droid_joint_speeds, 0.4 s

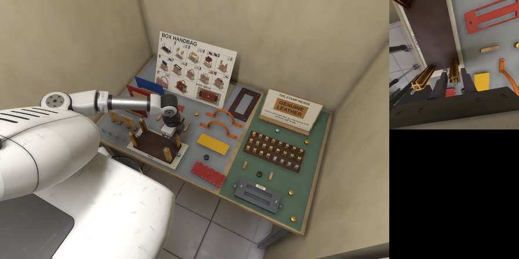R joints -75 103 96 135 85 77 -148, 577 50 108, 0 0 -100, 100 0 0, 32. Torso joints 673. Base. Camera 142 -304 1007, 47 27 -84, 44 -89 -4

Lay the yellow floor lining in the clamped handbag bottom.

[0.07, 0.10, -0.21, -0.06, -0.23, 0.09, 0.00, 0.34, -0.001, 0.000, 0.000, 0.000]
